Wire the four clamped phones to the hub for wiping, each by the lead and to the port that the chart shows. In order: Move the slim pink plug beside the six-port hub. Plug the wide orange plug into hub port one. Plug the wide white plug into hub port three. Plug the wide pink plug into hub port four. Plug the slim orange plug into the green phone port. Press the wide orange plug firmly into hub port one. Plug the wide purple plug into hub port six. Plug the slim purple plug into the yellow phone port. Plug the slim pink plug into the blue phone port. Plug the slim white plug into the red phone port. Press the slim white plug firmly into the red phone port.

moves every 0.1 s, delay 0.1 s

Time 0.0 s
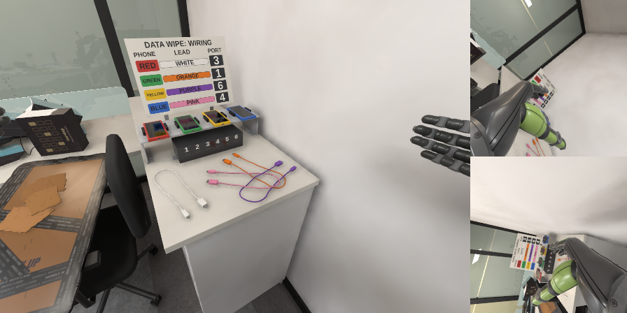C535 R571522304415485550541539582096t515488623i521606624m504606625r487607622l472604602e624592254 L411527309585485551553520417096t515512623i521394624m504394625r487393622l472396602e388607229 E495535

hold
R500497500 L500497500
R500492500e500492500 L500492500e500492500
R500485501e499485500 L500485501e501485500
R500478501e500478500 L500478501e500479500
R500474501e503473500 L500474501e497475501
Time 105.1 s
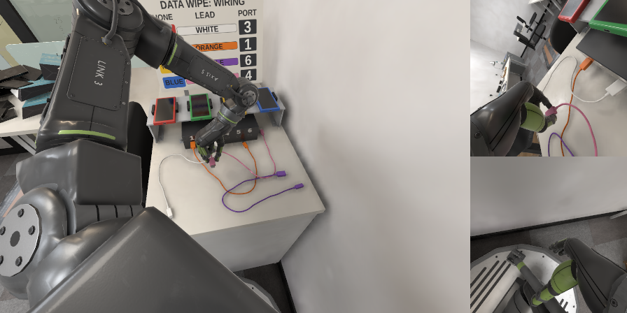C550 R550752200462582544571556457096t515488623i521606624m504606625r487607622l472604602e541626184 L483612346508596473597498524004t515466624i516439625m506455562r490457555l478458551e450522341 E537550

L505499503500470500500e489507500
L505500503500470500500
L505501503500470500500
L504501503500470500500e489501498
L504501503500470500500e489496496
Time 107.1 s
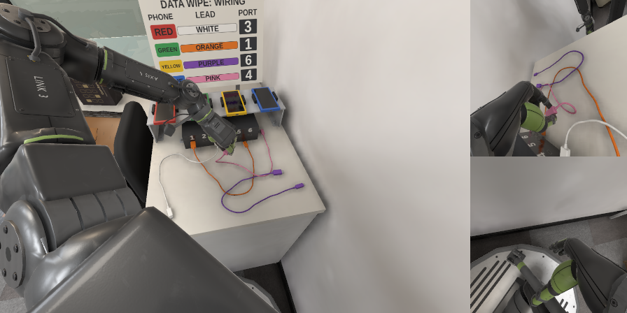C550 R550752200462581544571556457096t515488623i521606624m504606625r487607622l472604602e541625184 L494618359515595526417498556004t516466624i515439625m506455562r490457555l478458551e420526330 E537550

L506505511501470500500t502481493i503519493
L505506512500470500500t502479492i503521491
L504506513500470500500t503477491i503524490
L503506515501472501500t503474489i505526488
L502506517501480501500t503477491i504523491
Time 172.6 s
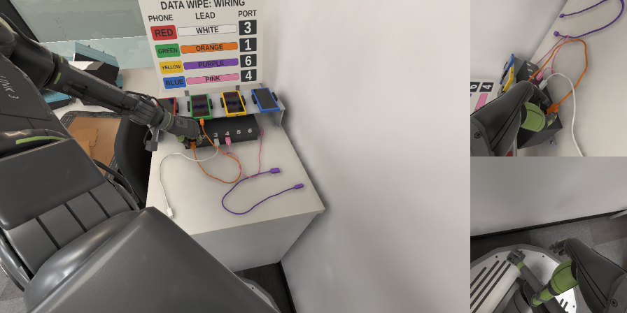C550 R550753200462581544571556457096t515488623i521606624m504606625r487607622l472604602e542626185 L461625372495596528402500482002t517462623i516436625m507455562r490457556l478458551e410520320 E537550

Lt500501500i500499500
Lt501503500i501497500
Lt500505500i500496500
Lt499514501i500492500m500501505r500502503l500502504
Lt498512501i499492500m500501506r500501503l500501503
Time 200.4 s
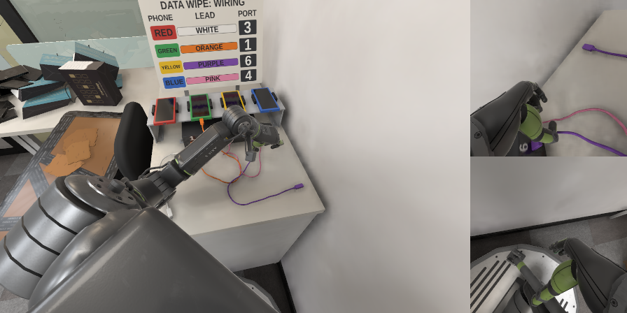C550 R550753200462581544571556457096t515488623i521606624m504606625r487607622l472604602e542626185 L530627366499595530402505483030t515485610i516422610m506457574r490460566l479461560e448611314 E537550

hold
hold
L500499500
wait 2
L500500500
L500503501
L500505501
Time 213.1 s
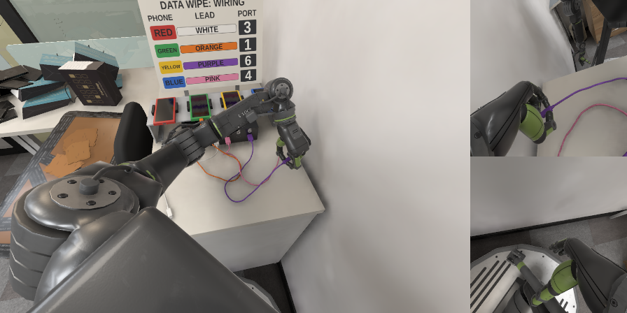C550 R550753200462581544571556457096t515488623i521606624m504606625r487607622l472604602e542626184 L540614346500600501436499577001t518465605i519443607m506455563r490458556l478458551e464589335 E537550

L466486531500472500500
L466488532500473501500
L467491532500473501500
L468493532500473500500e469497495
L468495532500473500500
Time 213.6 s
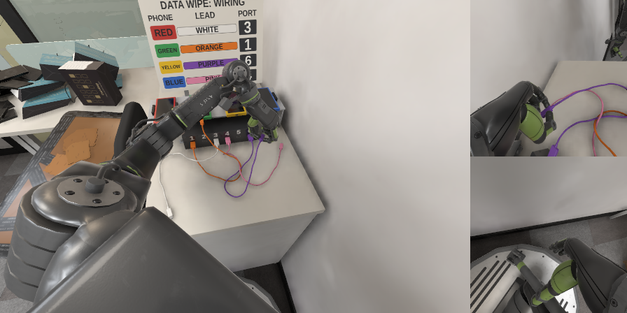C550 R550753200462581544571556457096t515488623i521606624m504606625r487607622l472604602e542626185 L522609364499600501406499534001t518465605i519443607m506455563r490458556l478458551e444587334 E537550

L469496533500472500500
L470498534500472501500e479498494
L472500533500474500500e485501494
L480502528500480500500
L487502521500488501500
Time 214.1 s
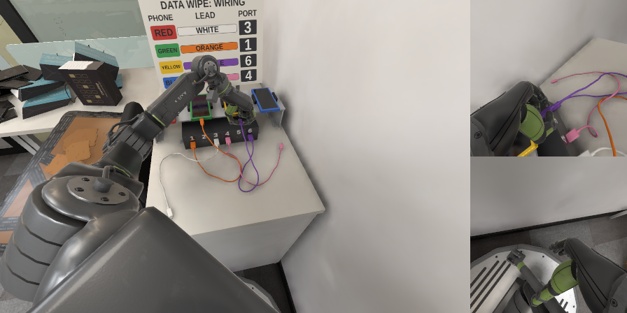C550 R550753200462582544571556457096t515488623i521606624m504606625r487607622l472604602e542626185 L507609381500600499401500490001t518465605i519443607m506455563r490458556l478458551e435586331 E537550

L495501511500494501500
Lt502483492i504518487r500499500
L501499499501500500500
hold
hold
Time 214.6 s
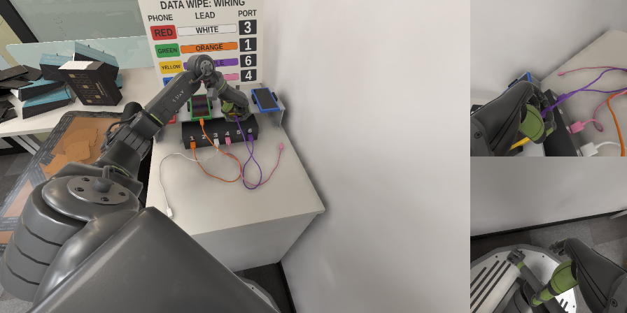C550 R550753200462581544571556457096t515488623i521606624m504606625r487607622l472604602e542626185 L505609385499600499402499482001t518465605i518443608m506455563r490457556l478458551e434585331 E537550

hold
L501499498501502498500
L502498498502503495500
L502497498503504494500
L502497498503504495500
L502498498503504495500
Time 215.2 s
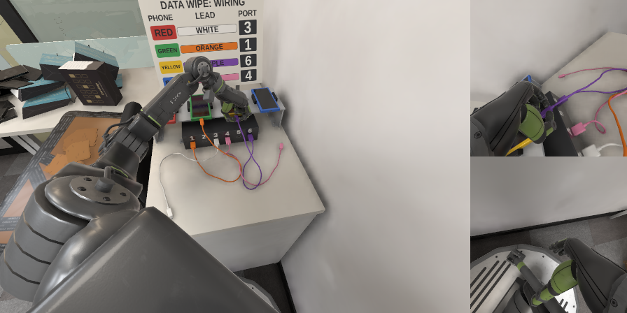C550 R550753200462582544571556457096t515488623i521606624m504606625r487607622l472604602e542626185 L505609385506600502401506486001t518465605i518443608m506455563r490457556l478458551e432587329 E537550

L502497498502503495500
L502498498502503496500
L502498498501502497500
L501498498501501498500
hold
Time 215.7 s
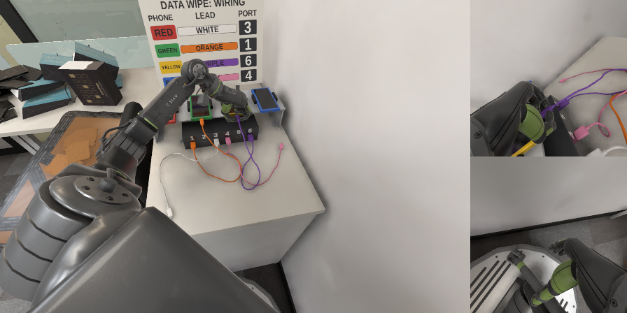C550 R550753200462581544571556457096t515488623i521606624m504606625r487607622l472604602e542626185 L506608384513599505401514492001t518465605i518443608m506455563r490457556l478458551e431588328 E537550

hold
hold
L501500499499500500500
L501500500498501501500
L501500501
hold
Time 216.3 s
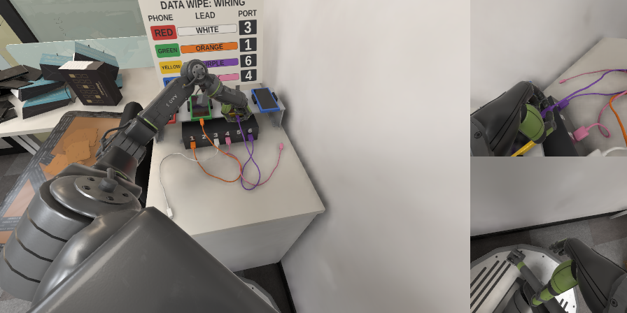C550 R550753200462582544571556457096t515488623i521606624m504606625r487607622l472604602e542626185 L506609384513599504401513492001t518465605i518443608m506455563r490457556l478458551e431588329 E537550

L501500500t501484492i504518486
L500500500
L500500501
hold
L501500501
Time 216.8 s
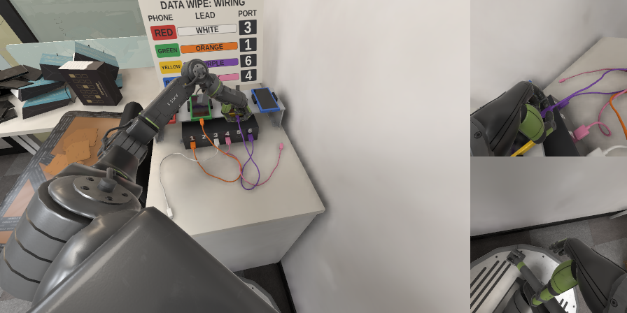C550 R550753200462582544571556457096t515488623i521606624m504606625r487607622l472604602e542626185 L506609385513599504401513493001t518465605i519443608m506455563r490457556l478458551e432588329 E537550

hold
hold
L501499500
L501500501
L500500501
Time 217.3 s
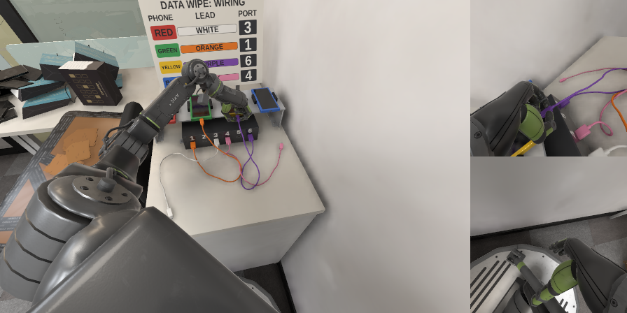C550 R550753200462582544571556457096t515488623i521606624m504606625r487607622l472604602e542626185 L506610386513599504401513492001t518465605i519443608m506455563r490457556l478458551e432588329 E537550

hold
L501499500
L501500501
hold
L500499501t501484493i504519485
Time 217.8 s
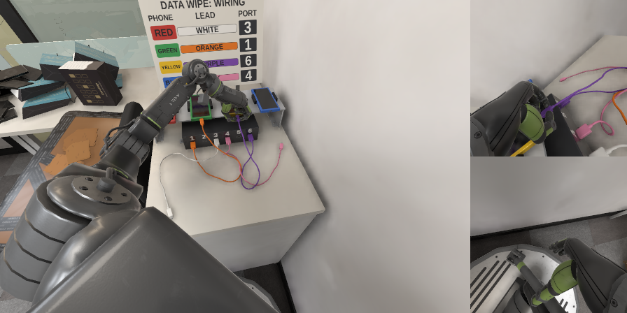C550 R550753200462581544571556457096t515488623i521606624m504606625r487607622l472604602e542626185 L506610386513599504401513493001t518465605i519443607m506455563r490457556l478458551e433588329 E537550

L500499501
L501499499
hold
hold
hold
hold
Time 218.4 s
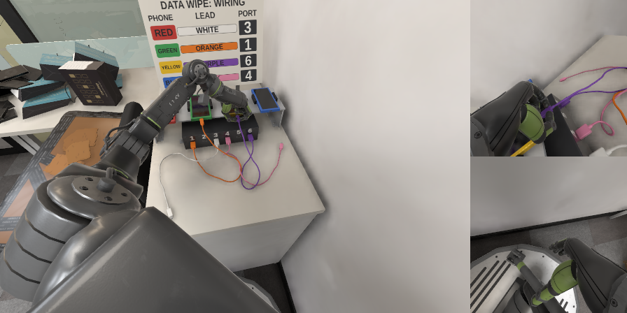C550 R550753200462582544571556457096t515488623i521606624m504606625r487607622l472604602e542626185 L507610386513599504401513493001t518465606i519443608m506455563r490457556l478458551e433588329 E537550

hold
L500498500
L499498500
hold
L499499501
hold
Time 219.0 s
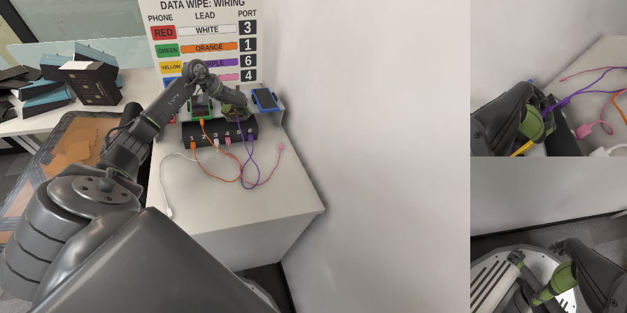C550 R550753200462581544571556457096t515488623i521606624m504606625r487607622l472604602e542626185 L506610386513599504401513493001t518465606i519443608m506455563r490457556l478458551e432588329 E537550

L500498502
L499498502
L499499503
hold
L499498504
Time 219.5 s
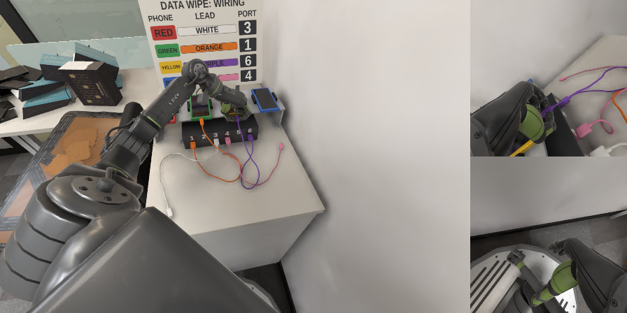C550 R550753200462581544571556457096t515488623i521606624m504606625r487607622l472604602e542626185 L506610387513599503401513493001t518465606i519443607m506455563r490457556l478458551e433588330 E537550

hold
L499499504
hold
hold
hold
hold
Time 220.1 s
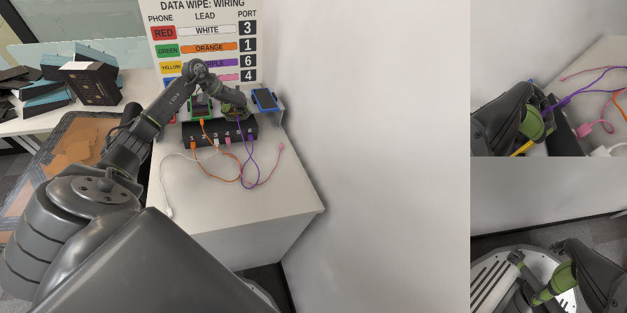C550 R550753200462581544571556457096t515488623i521606624m504606625r487607622l472604602e542626185 L506610387513599504401513493001t518465606i519443607m506455563r490457556l478458551e433588330 E537550

hold
L499499504
hold
L500500505
hold
L499500505
L499500505
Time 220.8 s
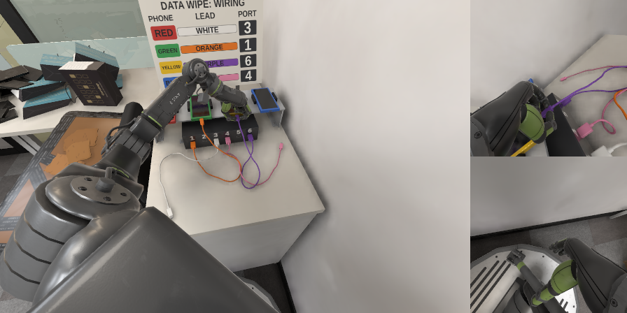C550 R550753200462581544571556457096t515488623i521606624m504606625r487607622l472604602e542626185 L506610388513599504401513493001t519465606i519443607m506455563r490457556l478458551e433588330 E537550

L498500506
L498500506
L498500507
hold
L498500507
L498500508
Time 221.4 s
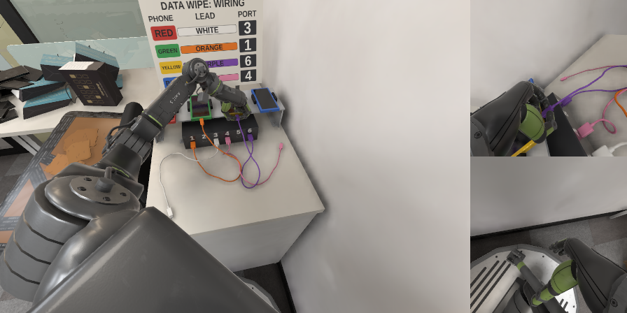C550 R550753201462581544571556457096t515488623i521606624m504606625r487607622l472604602e542626186 L506610389513599504401513493001t520465606i519443607m506455563r490457556l478458551e434587331 E537550

L498501507i504519484
L498500506
L497500507
L497500508
L500501502500500500500
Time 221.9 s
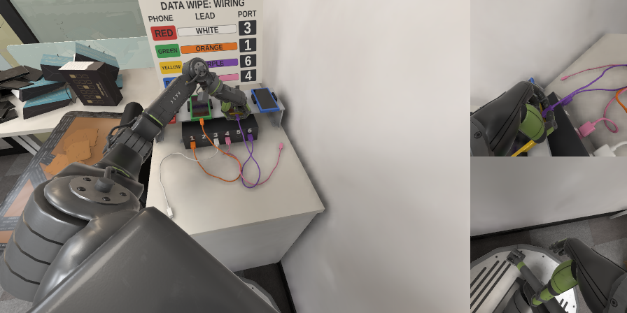C550 R550753201462581544571556457096t515488623i521606624m504606625r487607622l472604602e542626186 L506610390513599504401513493001t520465606i519443607m506455563r490457556l478458551e434587331 E537550

L499500501
L499500502
Lt498485493i504519484
hold
hold
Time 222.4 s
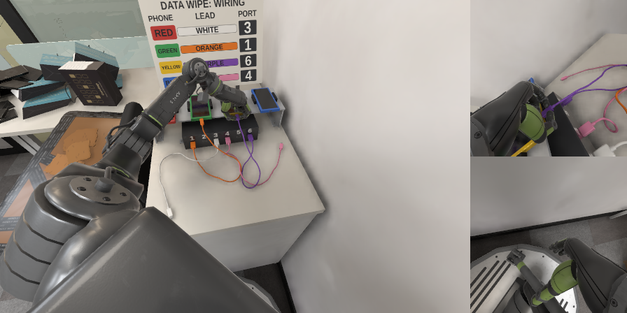C550 R550753200462581544571556457096t515488623i521606624m504606625r487607622l472604602e542626185 L506610389513599504401513493001t520465606i519443607m506455563r490457556l478458551e434587331 E537550

hold
L499500501
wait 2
L499499500
L500500499
L500500499
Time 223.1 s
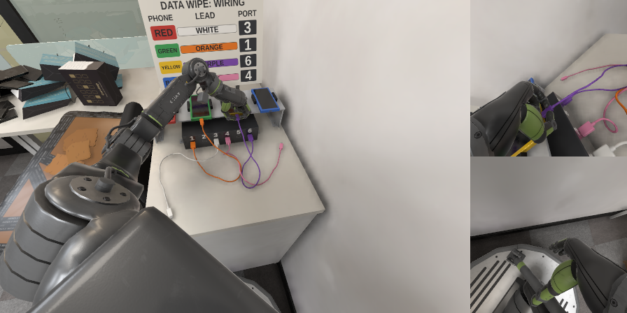C550 R550753200462581544571556457096t515488623i521606624m504606625r487607622l472604602e542626185 L506610388513599504401513493001t519465606i519443607m506455563r490457556l478458551e433587330 E537550

L501500498
hold
hold
hold
hold
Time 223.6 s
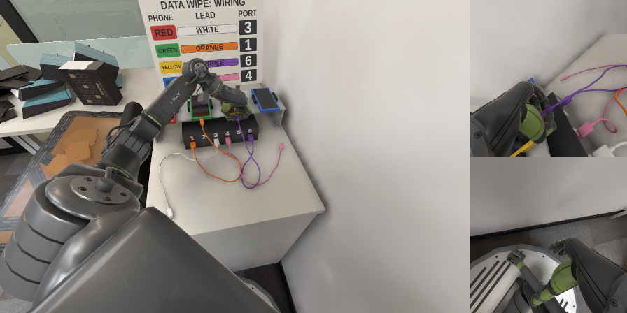C550 R550753200462582544571556457096t515488623i521606624m504606625r487607622l472604602e542626185 L506610388513599504401513493001t518465606i519443607m506455563r490457556l478458551e433587330 E537550

Lt500488495i503515488
L501499499t500496499i501506497
Lt500501500i500499500
Lt500503501i499497500
Lt500505501i499495500
Lt498513499i498484499m500501505r500502504l500502504
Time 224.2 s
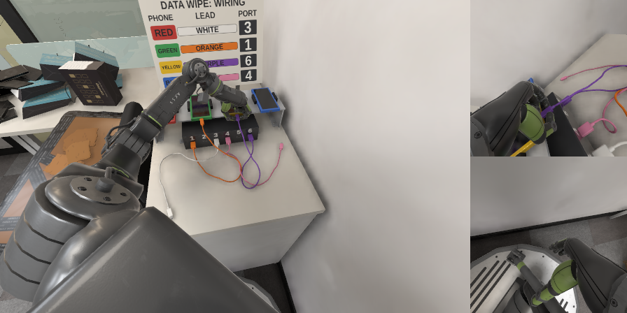C550 R550753200462582544571556457096t515488623i521606624m504606625r487607622l472604602e542626185 L506610388513599504401513493005t518468607i518441608m506455563r490457556l478458551e434587330 E537550

Lt498512500i498485500m500502507r500501504l500501503
Li499490500m500501508r500502507l501502506
Lt500503500m500500506
Lm500500505r500500504l500500503
Lr500500502l500500502
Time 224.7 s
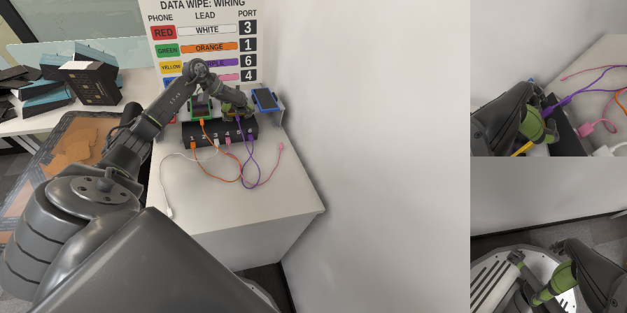C550 R550753200462581544571556457096t515488623i521606624m504606625r487607622l472604602e542626185 L506610388513599504401513493024t516480607i517426607m506456571r490459563l478460556e434587330 E537550

Lr500500502l500500502
Ll501501502
hold
Lr500500501
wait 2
L503487496
L508475491
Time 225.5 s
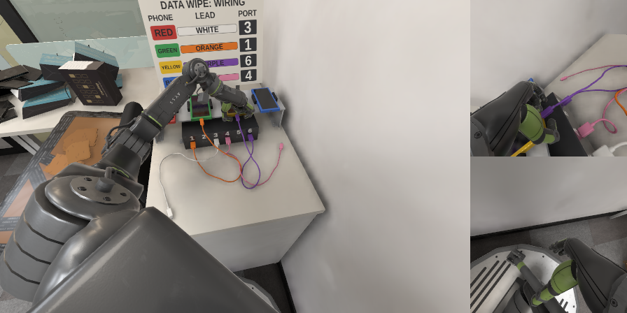C550 R550753200462582544571556457096t515488623i521606624m504606625r487607622l472604602e542626184 L506610388513599503401513493024t517480606i517426607m506457574r490459566l479461559e434587330 E537550

L520466485500502501500
L533465480499505503500
L545475479499508504500
L553490480499511505500
L554508483499512505500
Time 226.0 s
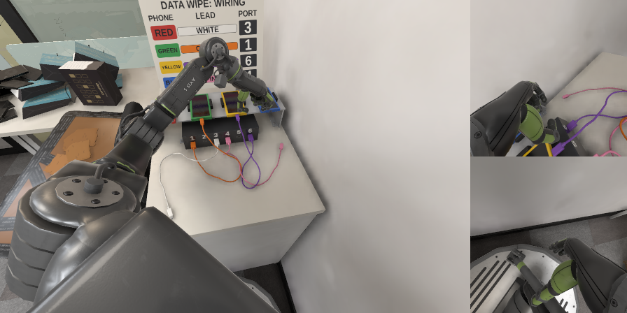C550 R550753200462581544571556457096t515488623i521606624m504606625r487607622l472604602e542626185 L522595379509600502400509502024t517480606i517426607m506457574r490459566l479461559e442583336 E537550

L551522487499512505500
L542536492499511504500
L533545496500509503500
L522552502501506502500
L513553505501504501500
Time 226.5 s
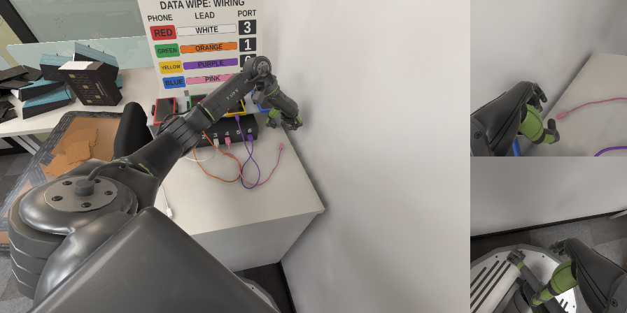C550 R550753200462581544571556457096t515488623i521606624m504606625r487607622l472604602e542626185 L546616375500600500403500523024t517480606i517426607m506457574r490459566l479461559e467585337 E537550

L506545506
L501532505
L499516503
L499504500
hold
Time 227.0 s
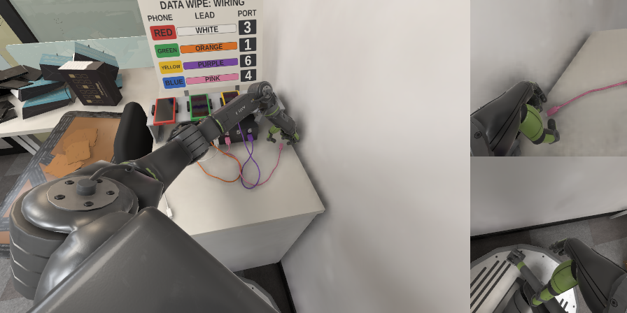C550 R550753200462581544571556457096t515488623i521606624m504606625r487607622l472604602e542626184 L547631377499600500403499525024t517480606i517426607m506457574r490459566l479461559e471588335 E537550

hold
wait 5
L500503497t500495500i500505500
L500507496501501501500
L501509497t500495500
L501509498i500504500
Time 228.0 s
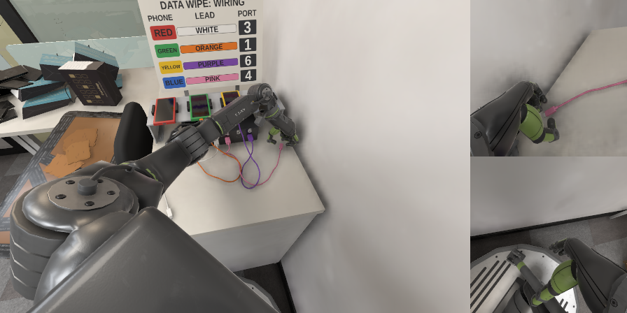C550 R550753200462581544571556457096t515488623i521606624m504606625r487607622l472604602e542626185 L547633376498600501403498525018t517476606i517431607m506457574r490459566l479461559e471589334 E537550

L500509498t500498500
L499507499t500503500i500501500
L500503499t500497498i501505498m500500499r500500499l500500499
Lt501490496i502510496m500500497r500500497l500500498
Lt502484494i503515493l501500497
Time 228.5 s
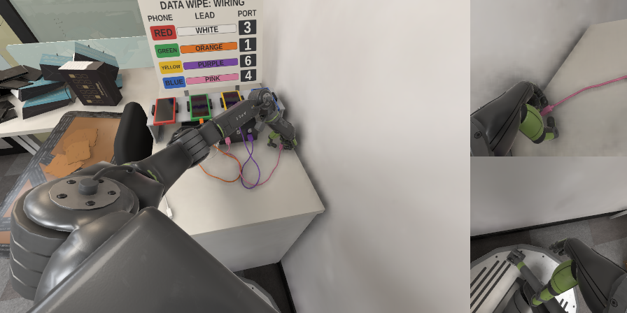C550 R550753200462581544571556457096t515488623i521606624m504606625r487607622l472604602e542626185 L548637376499600501403498525015t517475606i517434607m506457574r490459566l479461559e471590333 E537550

Li502511496m500500497r500500497
Lt499505502i498492504m500500502r500500502l500500502
L499500499t499506503i497490505r500500502l500500502
L499502499t499508503i497489504
L500499499t500503502m500500502r500500501l500500501
